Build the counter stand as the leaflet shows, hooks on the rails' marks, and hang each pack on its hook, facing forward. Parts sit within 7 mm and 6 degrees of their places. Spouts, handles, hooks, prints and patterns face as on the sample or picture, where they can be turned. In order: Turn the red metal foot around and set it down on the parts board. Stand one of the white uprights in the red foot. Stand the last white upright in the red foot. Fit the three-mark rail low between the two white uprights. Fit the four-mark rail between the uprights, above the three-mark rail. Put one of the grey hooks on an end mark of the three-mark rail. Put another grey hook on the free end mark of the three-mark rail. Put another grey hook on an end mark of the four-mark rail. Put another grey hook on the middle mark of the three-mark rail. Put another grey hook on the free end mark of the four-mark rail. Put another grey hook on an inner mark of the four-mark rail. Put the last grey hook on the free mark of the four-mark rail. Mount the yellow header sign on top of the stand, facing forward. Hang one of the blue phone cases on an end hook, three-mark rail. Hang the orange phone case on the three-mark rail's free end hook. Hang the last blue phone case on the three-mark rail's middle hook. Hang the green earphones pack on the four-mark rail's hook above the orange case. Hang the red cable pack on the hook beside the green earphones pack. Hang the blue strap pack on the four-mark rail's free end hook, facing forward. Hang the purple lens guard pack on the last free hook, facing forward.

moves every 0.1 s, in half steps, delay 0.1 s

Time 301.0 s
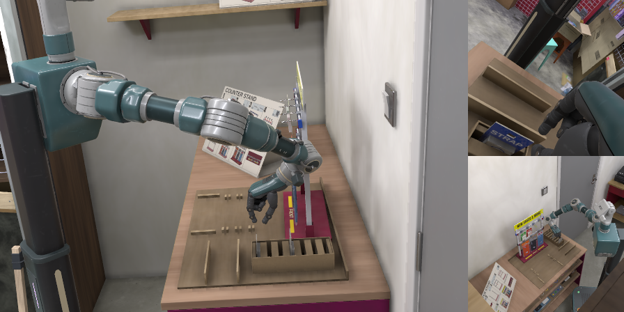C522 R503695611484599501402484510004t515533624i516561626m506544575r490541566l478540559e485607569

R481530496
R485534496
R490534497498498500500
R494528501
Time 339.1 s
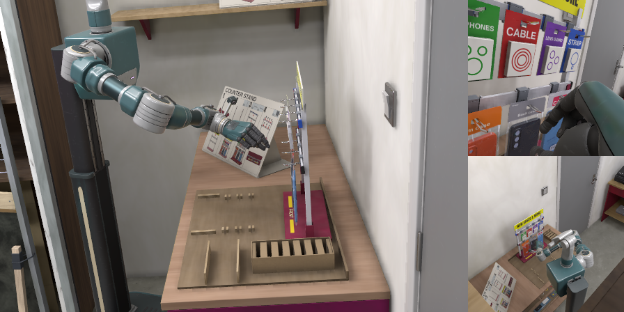C522 R511670689570570487538448423008t515531624i516563625m506544575r490540566l479539560e432621647

R502502484471476495500e492480481
R504500483471476493500
R506500481471476491500
R508500483473476491500e482494480
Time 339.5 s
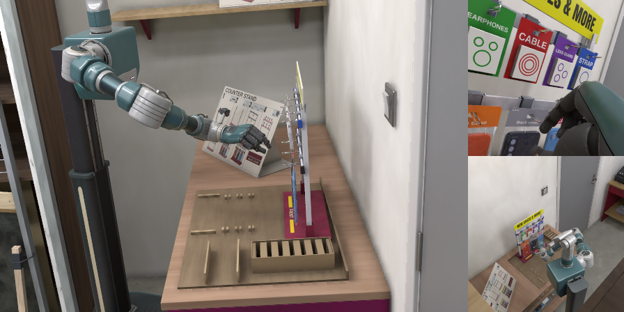C522 R511670685574565485548432444008t515531624i516563625m506544575r490540566l479539560e431616643

R510500483473476489500e476504478
R512502481473476489500e472512479
R516500480474476487500e472514479
R518500480474476485500e474514483
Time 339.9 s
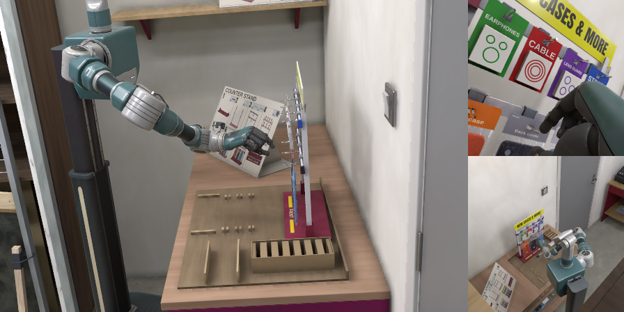C522 R514670681582556486550420467008t515531624i516563625m506544575r490540566l479539560e426616639

R516500482474476485500e476516486
R516500484476478486500
R513500487483484490500
R509500493487488493500e494504497
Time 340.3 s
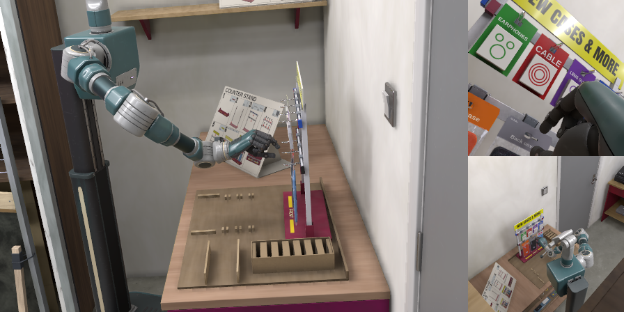C522 R518670677589546492545411491008t515531624i516563625m506544575r490540566l479539560e422618636

R504500498
hold
R498498502
hold
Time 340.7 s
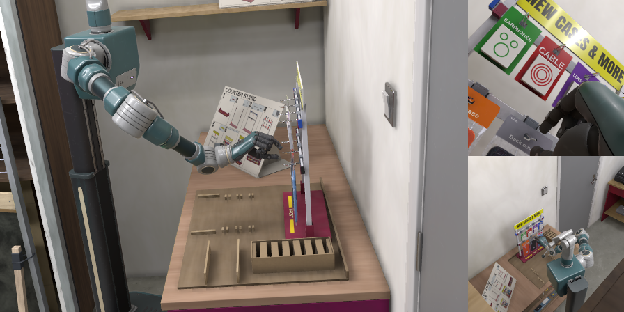C522 R519670675590543494542409498008t515531624i516563625m506544575r490540566l479539560e421619635

R500498502
R514500502
R528498501500498500500
R528494503
R521486504
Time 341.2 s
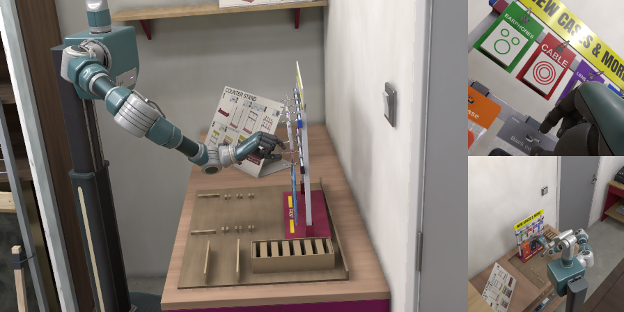C522 R523670675590543495543410498008t515531624i516563625m506544575r490540566l479539560e422619636

R508486503
R502488502
R498490502
R498490502
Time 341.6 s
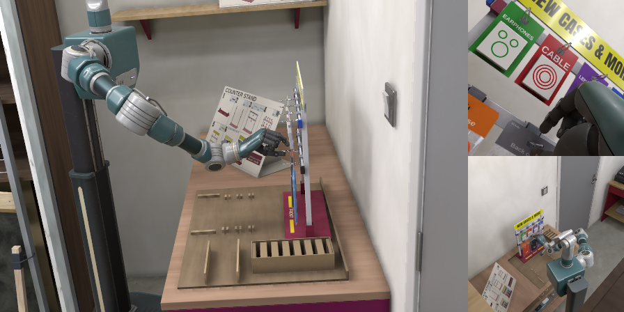C522 R525668675590543495543410498009t515530624i516563625m506544575r490540566l479539560e423618637

R498492502
R498492502
hold
hold
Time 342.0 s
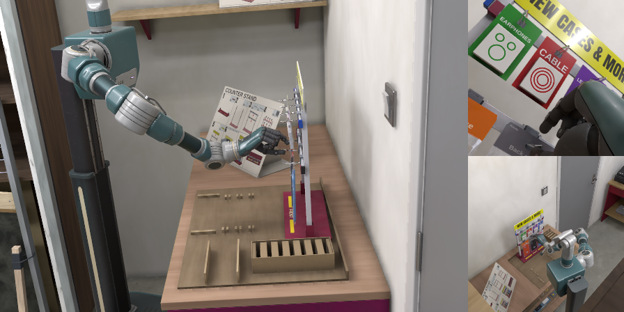C522 R525666675590543495543410498009t515530624i516563625m506544575r490540566l479539560e423617636

R498500504
R498502504
R498504504t500502500
R500506502
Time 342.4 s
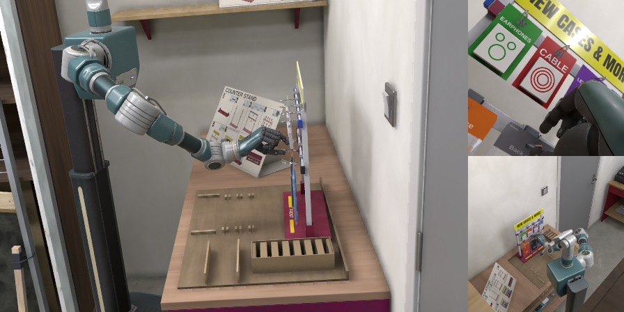C522 R525667675590543495543410498009t515529624i516563625m506544575r490540566l479539560e423617636

R500506502
R498506502
R498506504
R498506504t500499500
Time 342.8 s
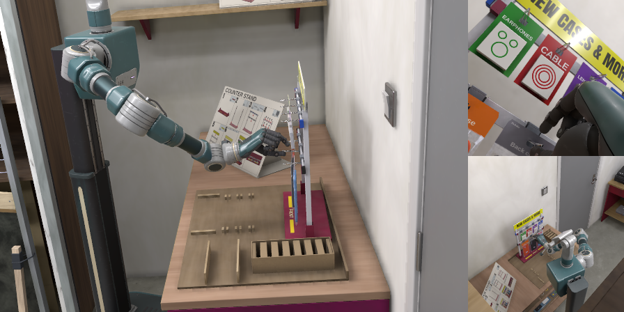C522 R525668675590543495543410498008t515531625i516563625m506544575r490540566l479539560e423618637

R498508502
R498512502e505504506
Re507502505
hold
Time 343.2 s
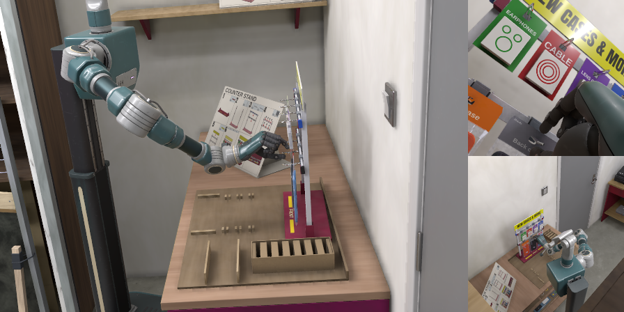C522 R525670675590543495543410498009t515530625i516563625m506544575r490540566l479539560e423620637

hold
hold
hold
hold
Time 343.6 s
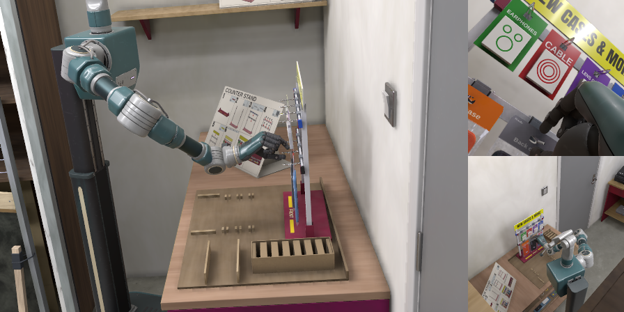C522 R525670675590543495543410498009t515530625i516563625m506544575r490540566l479539560e424619638

hold
hold
hold
hold
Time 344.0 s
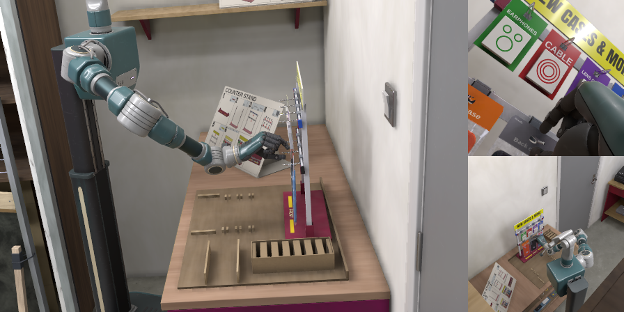C522 R525670675590543495543410498009t515530625i516563625m506544575r490540566l479539560e424619638

R480500504
R462494506t500503500i500499501
R456462505t500504499i500499500m500500499
R464424502t501508498i501494498m500500497r500500498l500501498e472452463
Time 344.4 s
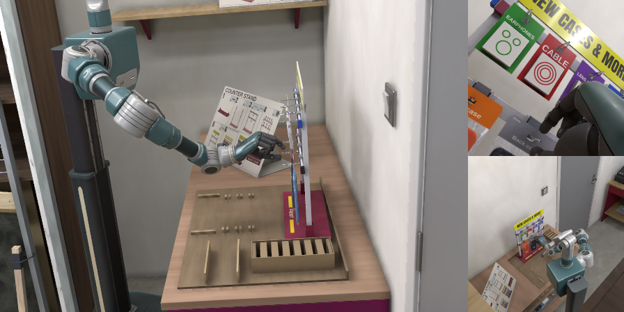C522 R521670676590543495543410498007t515531625i516563626m506544575r490540566l479539560e422619636

R476400503t500502499i500498499m500499500r501500500l500501500e476432462
R488392503t500504499i500495499m500500499r500500499l500500499e476430466
R506388503t500506498i501493498m500500497r500500497l500500498e483434476
R520390502500498500500t500508498i501491498m500500497e488438483
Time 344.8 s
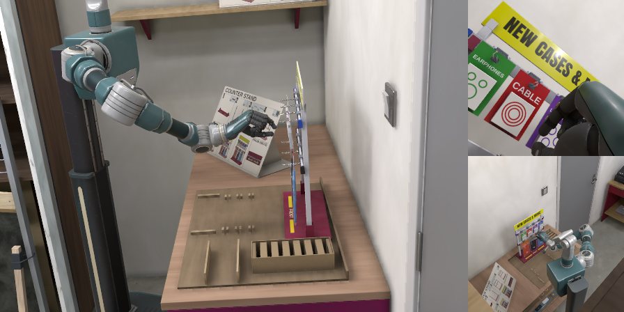C522 R517649675590543495543410498000t515536623i516558624m506543573r490540565l479539559e417608628

R536400500t499495502i499505502m500500502r500500502l500500501e497446492
R546410499m500500502r500500502e510452503
R544432501t500493502m500500502r500500502
R532454503m500500501r500500501
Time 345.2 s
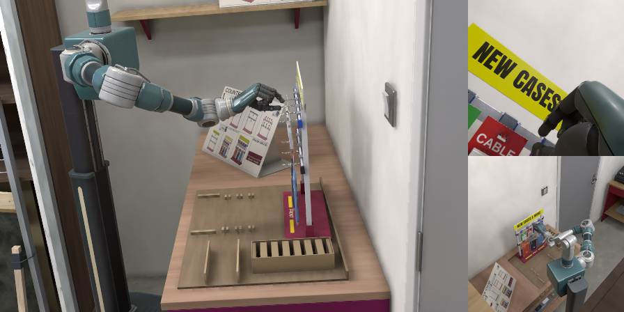C522 R525629675590543495543410498003t515534624i516560625m506544573r490540565l479539559e416596627

R514476502
R502492502
hold
hold
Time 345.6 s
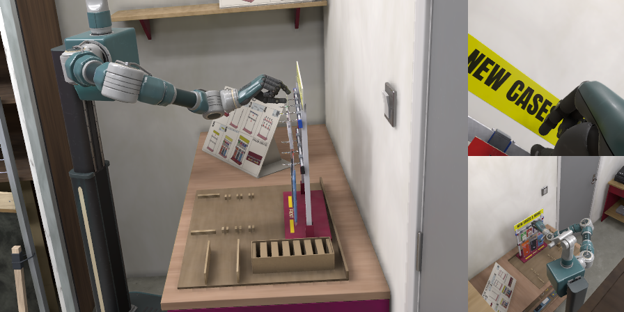C522 R528625675590543495543410498005t515533624i515561626m507544574r490540566l479539559e418593628

hold
hold
R514498502
R526498501500502500500
R530498503
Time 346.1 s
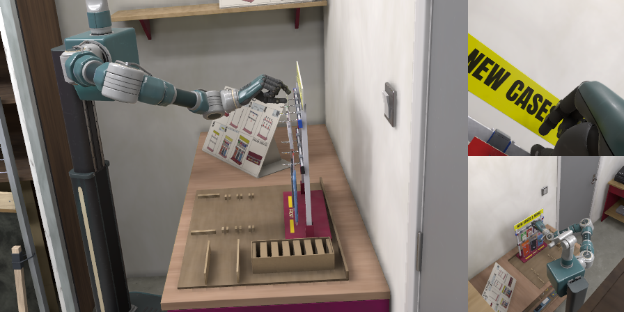C522 R529625675590543495543410498005t515533624i515561626m507544574r490540566l479539559e418593628

R526500503
R518500502
R508500501
R504498502
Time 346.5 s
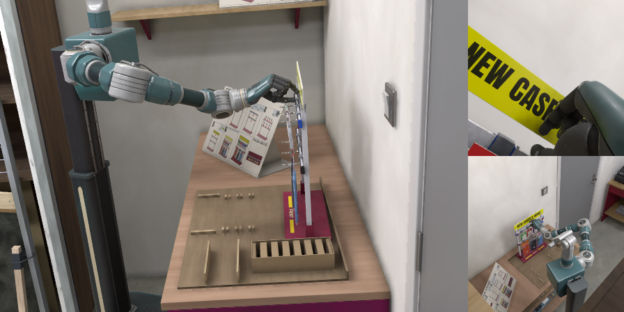C522 R535625675590543495543410498005t515533624i515561626m507544574r490540566l479539559e422594630

R506498503
R506498503e509498505
R506498503e507494505
R506498503
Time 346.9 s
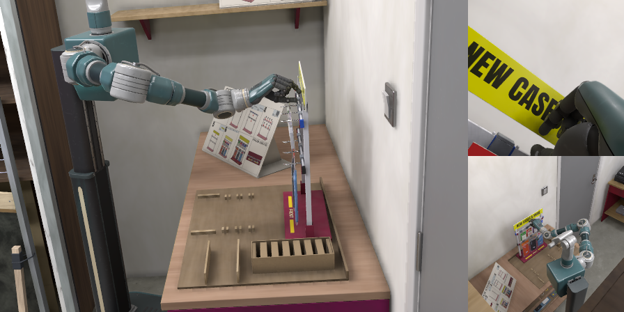C522 R536625674590543495543410498005t515533624i515561626m507544574r490540566l479539559e423594631

R506498503
R506500503
R506500501
hold
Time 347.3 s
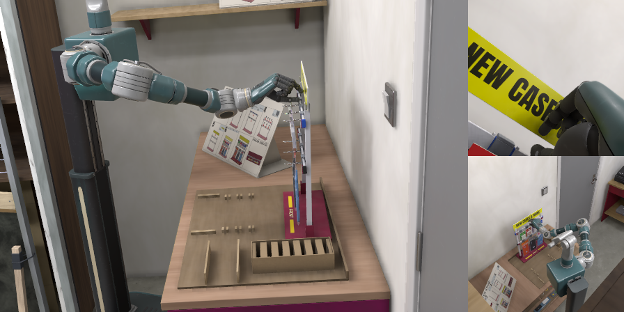C522 R538625674590543495543410498004t515533624i515560626m507544574r490540566l479539559e424594632

hold
R496500504
R494500503
R492498503
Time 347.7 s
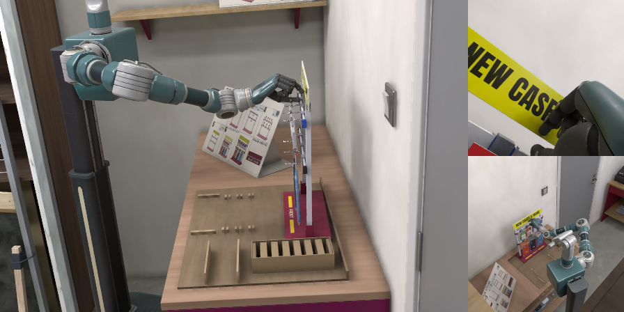C522 R538625674590543495543410498004t515533624i516560625m507544574r490540566l479539559e424594632

R492498503
R492498505
R494498505
R494498505
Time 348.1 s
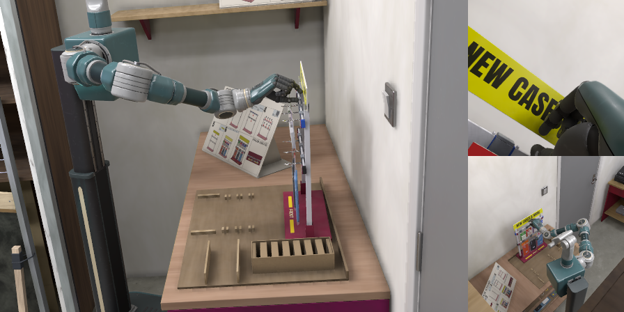C522 R537625674590543495543410498005t515533624i515561626m507544574r490540566l479539559e423594631

R494498505
R494498505
R494498503
R486498503
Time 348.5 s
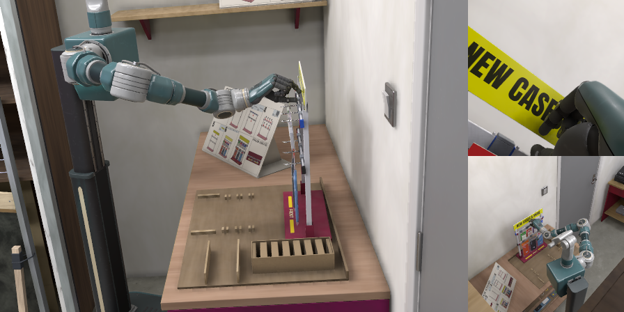C522 R536625674590543495543410498005t515533624i515561626m507544574r490540566l479539559e423594631

R474498505
R452492503501500506500
R434484499499500512500
R419468495501500524500e438440466
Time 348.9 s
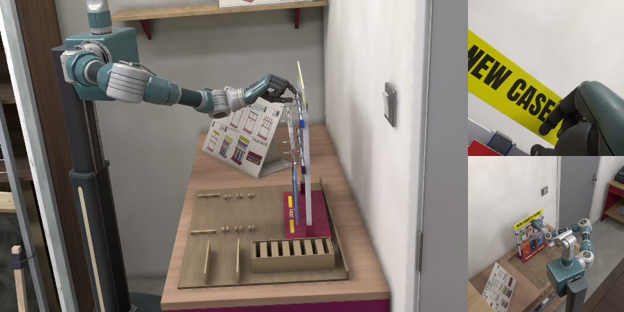C522 R531625674589544495544410497005t515533624i515561626m507544574r490540566l479539559e419593628

R415458491501500532500e428418469
R415452491502500538500e419414474
R417456491502500540500e414418481
R416454489502500540500e410422487
